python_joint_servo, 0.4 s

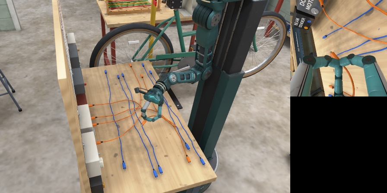R joints -13 -17 126 39 -30 152, 441 163 99, 56 44 -71, -67 -27 -69, 1, tips 0 -6 134, 9 5 137, -9 5 137. Torso joints 726. Base. Camera 796 858 938, -33 -67 -66, -91 41 5
arm.servo_j([-0.224, -0.305, 2.192, 0.673, -0.515, 2.647])
arm.gripper.move(0.001)
arm.move_thumb(0.000, -0.006, 0.134)
arm.move_index(0.009, 0.005, 0.137)
arm.move_middle(-0.009, 0.005, 0.137)
torso.move(0.726)
base.move(0.000, 0.000, 0.000)

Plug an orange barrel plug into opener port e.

arm.servo_j([0.025, -0.283, 2.135, 0.736, -0.468, 2.629])
arm.gripper.move(0.000)
arm.move_thumb(0.000, 0.001, 0.130)
arm.move_index(-0.005, -0.003, 0.125)
arm.move_middle(0.004, -0.003, 0.125)
